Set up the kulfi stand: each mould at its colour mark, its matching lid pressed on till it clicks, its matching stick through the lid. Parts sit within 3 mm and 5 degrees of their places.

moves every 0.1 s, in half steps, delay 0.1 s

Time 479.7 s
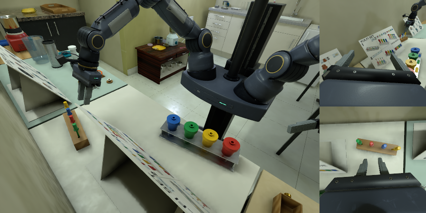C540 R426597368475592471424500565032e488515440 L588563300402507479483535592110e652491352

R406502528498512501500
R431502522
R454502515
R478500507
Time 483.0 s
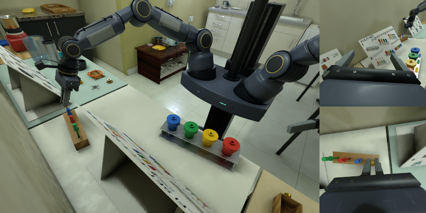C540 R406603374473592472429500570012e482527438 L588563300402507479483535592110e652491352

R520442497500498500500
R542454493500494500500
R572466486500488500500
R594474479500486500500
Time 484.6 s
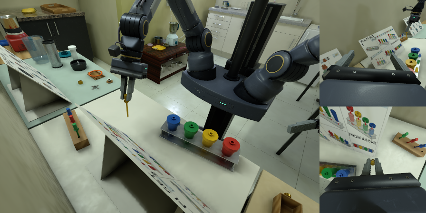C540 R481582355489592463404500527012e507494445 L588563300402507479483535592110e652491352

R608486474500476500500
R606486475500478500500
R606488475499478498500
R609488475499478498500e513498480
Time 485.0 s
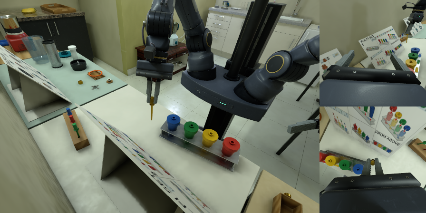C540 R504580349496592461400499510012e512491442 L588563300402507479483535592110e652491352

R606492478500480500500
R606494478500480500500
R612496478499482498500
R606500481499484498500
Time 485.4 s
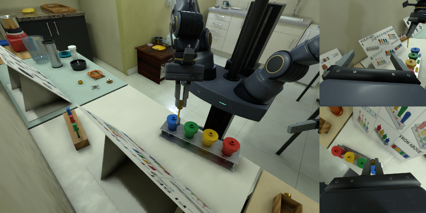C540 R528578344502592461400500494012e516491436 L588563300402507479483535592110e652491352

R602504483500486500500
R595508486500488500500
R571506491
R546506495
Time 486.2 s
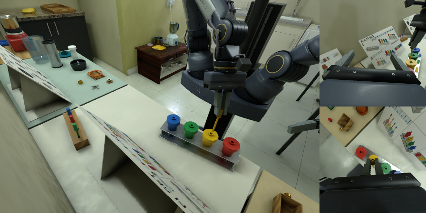C540 R553580339506592461401500485012e524490427 L588563300402507479483535592110e652491352

hold
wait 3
R499500506
R498500507
hold
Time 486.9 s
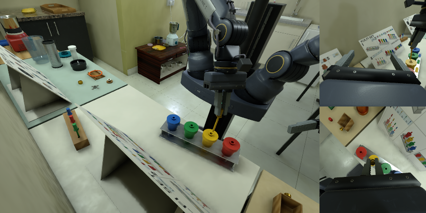C540 R553581340506592462401500484012e524490427 L588563300402507479483535592110e652491352

hold
hold
R501510502503500500500
R502522503
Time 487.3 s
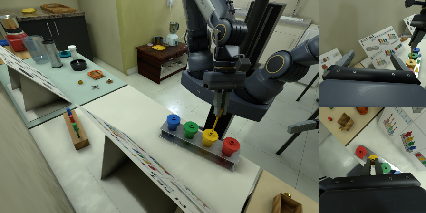C540 R553581340506592462401500484012e524491426 L588563300402507479483535592110e652491352

R501530504503500500500
R500532503
R500544503
R500554503
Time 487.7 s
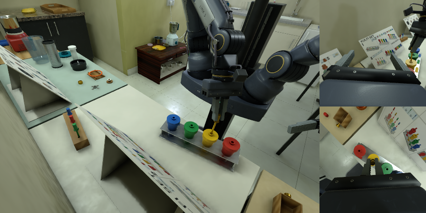C540 R553589340506593464401500484012e524493422 L588563300402507479483535592110e652491352

R501558504
R500552503
R500540503
R500528503
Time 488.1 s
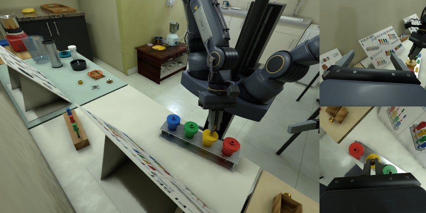C540 R553601340506593464401500484012e526496416 L588563300402507479483535592110e652491352

R500512503
R501504504
hold
hold
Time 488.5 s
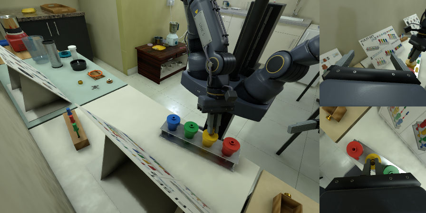C540 R553603340506593463401500484012e526496415 L588563300402507479483535592110e652491352

hold
R500498503500500500512
hold
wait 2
R500488500
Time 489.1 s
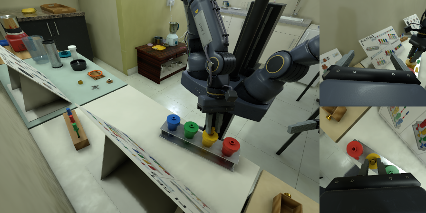C540 R553603340506593464401500484024e526496416 L588563300402507479483535592110e652491352

R500468500
R488456504500504500508
R470456507500508500500
R443464508500512500500
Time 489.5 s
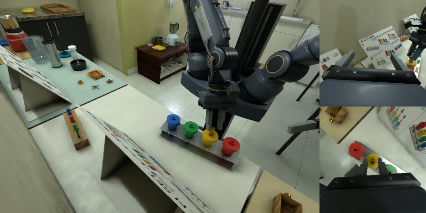C540 R551596340505593464401500486032e524494420 L588563300402507479483535592110e652491352

R414478509500518500500
R394488512498524501500
R388494514498528501500e466502531
R392494514499528498500e466506525
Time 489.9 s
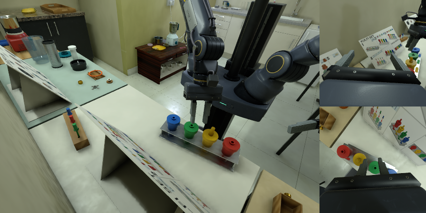C540 R532592341499593463400499501032e518493427 L588563300402507479483535592110e652491352

R391494515499530498500e476504521
R391496515498532501500e482504516
R391498515498534501500
R391500515500534500500
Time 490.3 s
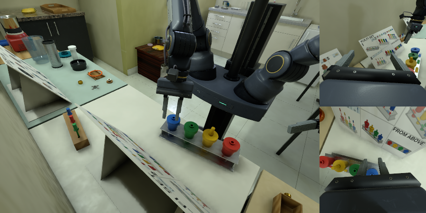C540 R512591343492593463402500521032e514494431 L588563300402507479483535592110e652491352

R389500516500534500500
R389500516498534501500
R389500516498534501500
R392502516501534502500
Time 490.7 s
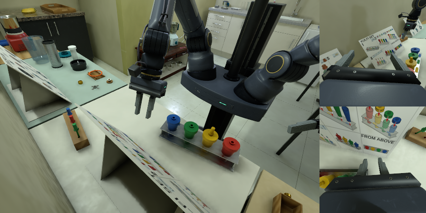C540 R485592346482592466412500548032e509497432 L588563300402507479483535592110e652491352

R389502516501534502500
R394504512498532501500
R396506508498530501500
R397508503498528501500
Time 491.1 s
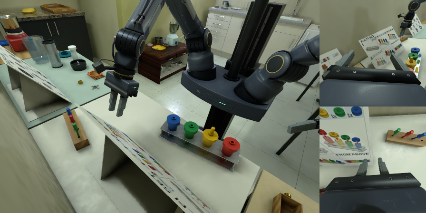C540 R461593349474592472426500568032e503503428 L588563300402507479483535592110e652491352

R393512498498528501500
R396516491498526501500
R405516484500522503500
R421514485500516503500
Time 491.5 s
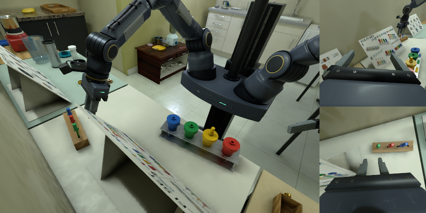C540 R439596347469592477441500581032e497516420 L588563300402507479483535592110e652491352

R443510488498508501500
R468506494
hold
hold
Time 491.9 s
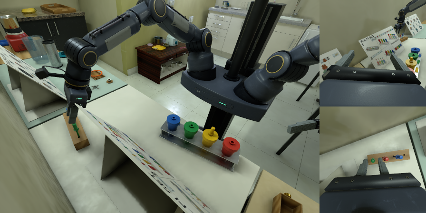C540 R428598344468592479446500584032e494524417 L588563300402507479483535592110e652491352

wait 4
R501498502
hold
hold
R503514500
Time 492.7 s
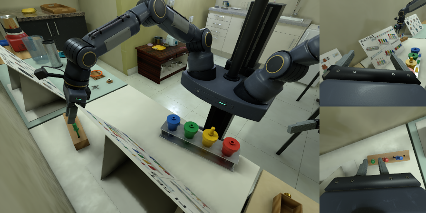C540 R428598344467592479446500584032e494524417 L588563300402507479483535592110e652491352

R504528499503502500500
R503538500
R503538500500500500489
R502534503
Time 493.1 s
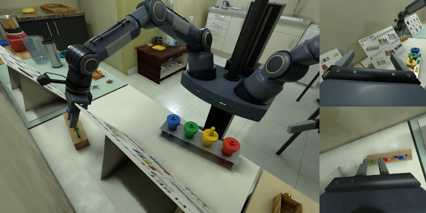C540 R428603343467592480446499584032e494527415 L588563300402507479483535592110e652491352

R502524503
R501512502
hold
hold
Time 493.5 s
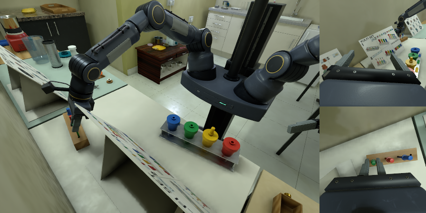C540 R429609343467592480446499584021e493529414 L588563300402507479483535592110e652491352

R500498503500500500479
hold
hold
hold
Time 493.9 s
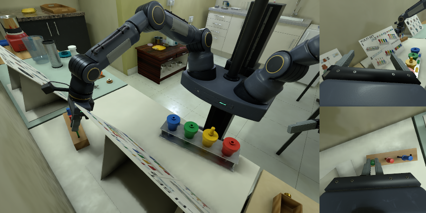C540 R428609343467592480446499584011e493529414 L588563300402507479483535592110e652491352

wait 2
R501478502
R501454502
R502434503
R506430505
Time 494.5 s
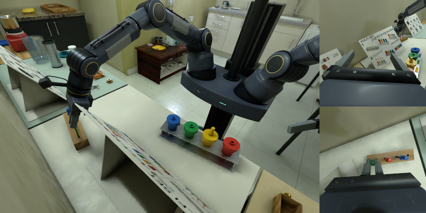C540 R428601344467592480446499584011e494525415 L588563300402507479483535592110e652491352

R528436507500494500500e510458523
R553444510500486500500
R579456515500478500500
R600468517500474500500
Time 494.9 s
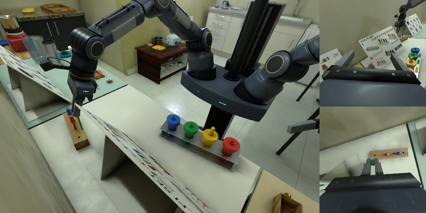C540 R439589345469592477439499579011e498513422 L588563300402507479483535592110e652491352

R614474514500470500500
R612476513499468498500
R612478509499466498500
R612482506502466499500
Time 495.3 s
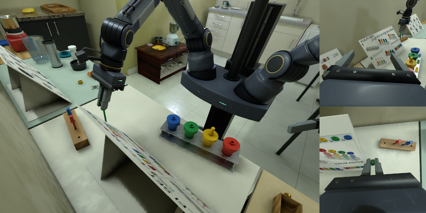C540 R463584348475592469422500563011e505499433 L588563300402507479483535592110e652491352

R612486503502464499500
R613488500499464498500
R613488500499464498500
R614488499500464500500
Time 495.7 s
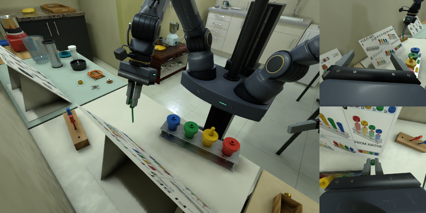C540 R487582348484592464408500539011e511493438 L588563300402507479483535592110e652491352

R614490499500464500500
R617490499500466500500
R616492500502468499500
R617496502500470497500
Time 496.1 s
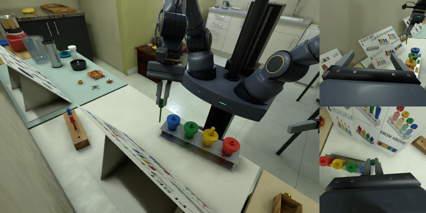C540 R512580348493592461401499515011e516489440 L588563300402507479483535592110e652491352

R611500504499474498500
R602502506500480500500
R576502505500488500500
R552502506
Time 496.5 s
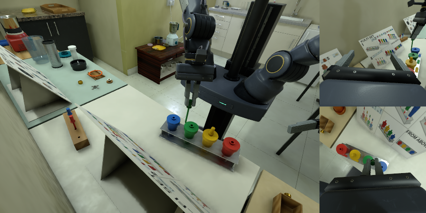C540 R532580348499592461400499500011e519488439 L588563300402507479483535592110e652491352

R526502505499498498500
hold
hold
hold
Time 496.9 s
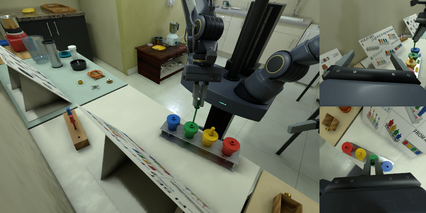C540 R537581349500592460400500499011e522487438 L588563300402507479483535592110e652491352

R500510500503500500500
R498524501506500501500e490512477
R500530503506500501500
R500532503
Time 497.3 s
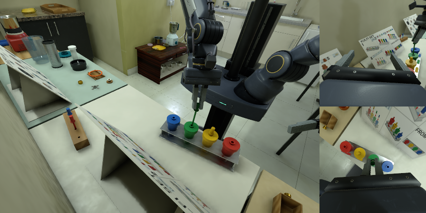C540 R537585349500593463400500499011e520489435 L588563300402507479483535592110e652491352

R500544503
R500554503
R500556503
R501552504
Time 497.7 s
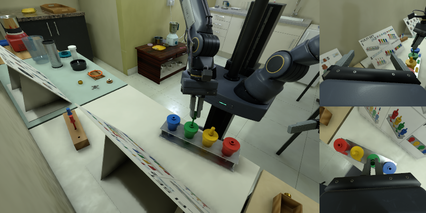C540 R537594348500593464400500499011e520491430 L588563300402507479483535592110e652491352

R501540504
R500526503
R500514503
hold
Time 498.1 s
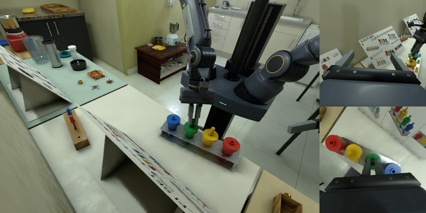C540 R537603349500593463400500499011e521493424 L588563300402507479483535592110e652491352

hold
hold
R500498503500500500513
hold
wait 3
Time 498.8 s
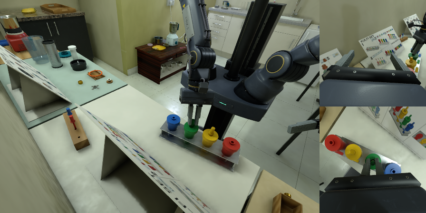C540 R537603349500593463400499499024e521493424 L588563300402507479483535592110e652491352

R500500503
R500490503
R500470503
R492458503500502500508
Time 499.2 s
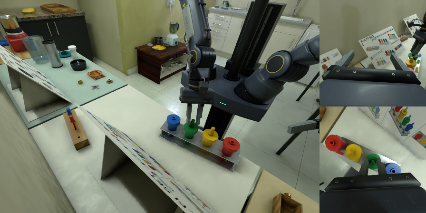C540 R537600349500593463400499499024e521492426 L588563300402507479483535592110e652491352

R475458506500504500500
R449466509500508500500
R421480512500512500500
R401494515500516500500
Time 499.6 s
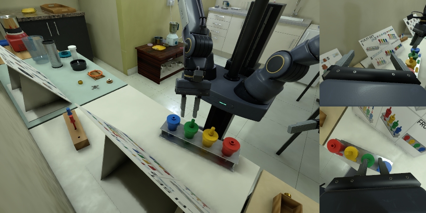C540 R526593350498593464400499505032e517491433 L588563300402507479483535592110e652491352

R392498516500520500500
R392500516500520500500
R392500516498522501500
R394502515498524501500
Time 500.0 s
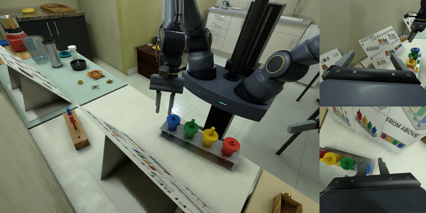C540 R503593352492593464402500520032e511493437 L588563300402507479483535592110e652491352

R392502516500524500500
R392504519500524500500
R395504517498524501500
R394502515498524501500
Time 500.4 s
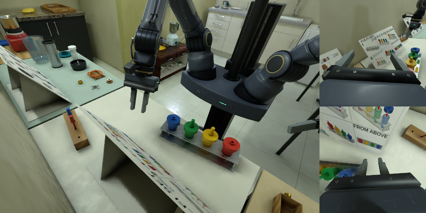C540 R480594355486593466407500537032e505497439 L588563300402507479483535592110e652491352

R392504516500524500500
R395504517500524500500e468530497
R395504517498524501500e468534497
R393502518498524501500e468536494
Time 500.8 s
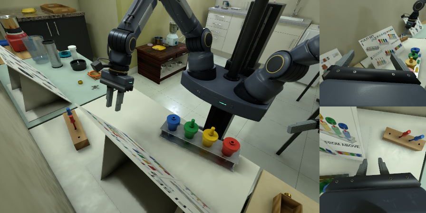C540 R456595358481593469415500553032e498503439 L588563300402507479483535592110e652491352

R393502518501522502500
R396502515501520502500
R396504515498518501500
R395506517498516501500
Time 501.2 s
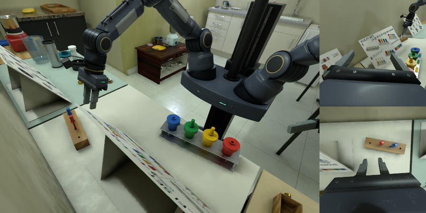C540 R433596361476593472424500565032e491512436 L588563300402507479483535592110e652491352

R401506515498514501500
R417504513500510500500
R442502509501506502500
R464500505
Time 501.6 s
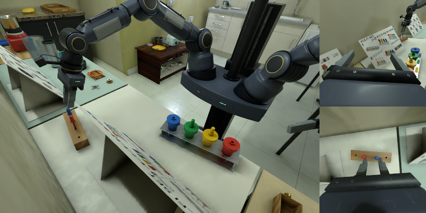C540 R415598363474593474430500571032e485524432 L587563300402507479483535592110e652491352

R485498504
R498498504498500501500
R501498502
hold
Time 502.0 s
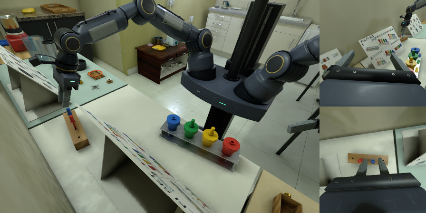C540 R413598364473593474430500571032e485526431 L588563300402507479483535592110e652491352

R503506500
R506520501
R505534504
R504540502
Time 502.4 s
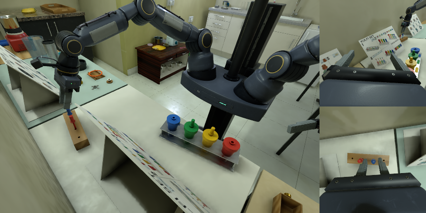C540 R414602364473593474430499571032e484527431 L588563300402507479483535592110e652491352

R502540503500500500489
R501530502
R501522502
hold
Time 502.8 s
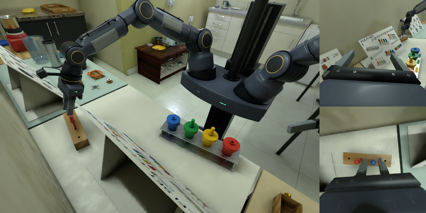C540 R414609364473593474430499571032e483530431 L588563300402507479483535592110e652491352

hold
hold
R501498502499500498479
hold
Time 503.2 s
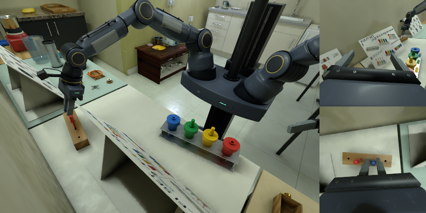C540 R414609364474593474430500571012e483530431 L588563300402507479483535592110e652491352

hold
hold
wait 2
R501478502
R501454502
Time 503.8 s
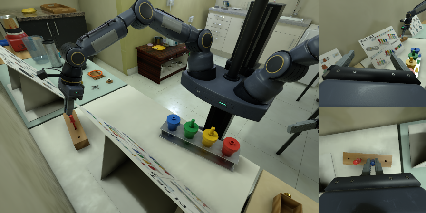C540 R414609364474593474430500571012e483530431 L588563300402507479483535592110e652491352

R503436500
R508432501
R526438501500498500500
R548450501500492500500
